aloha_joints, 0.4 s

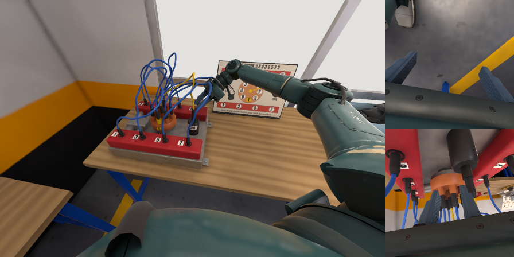R joints 84 49 -83 67 129 -72 -72, 580 -223 994, 9 72 -69, -99 12 -1, 34. L joints 3 45 -96 60 -1 -14 94, 54 376 424, -1 -2 -100, 1 100 -2, 110. Torso joints 386. Base. Head -20 43. Camera 108 -28 1319, 69 -25 -68, -34 -94 0
[0.059, 0.788, -1.667, 1.044, -0.014, -0.238, 1.643, 1.00, 1.459, 0.851, -1.456, 1.174, 2.256, -1.249, -1.264, 0.31, 0.386, 0.000, 0.000, 0.000, -0.350, 0.750]

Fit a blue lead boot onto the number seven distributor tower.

[0.057, 0.788, -1.665, 1.044, -0.016, -0.239, 1.643, 1.00, 1.529, 0.805, -1.509, 1.164, 2.046, -1.261, -1.347, 0.31, 0.386, 0.000, 0.000, 0.000, -0.349, 0.750]
